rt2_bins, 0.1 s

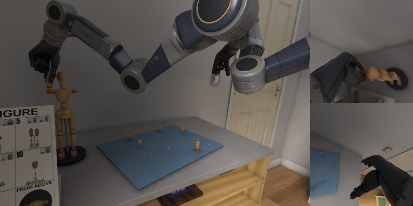R 507 -64 369, 0 0 -100, 100 0 0, 96, tips 15 -12 123, 21 106 124, 4 106 125, -13 107 122, -28 104 102. L 437 675 327, -9 6 -99, -69 -72 2, 6, tips 15 -31 124, 16 -59 125, 7 -45 63, -10 -43 56, -22 -42 51. Base. Camera -250 414 394, 95 -20 -22, -19 -98 4

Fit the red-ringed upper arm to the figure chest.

0 128 128 128 128 128 128 0 128 128 128 128 128 128 128 128 128 128 128 128 128 128 128 128 128 128 128 128 128 255 128 132 129 127 124 130 128 128 128 128 128 128 128 128 128 128 128 128
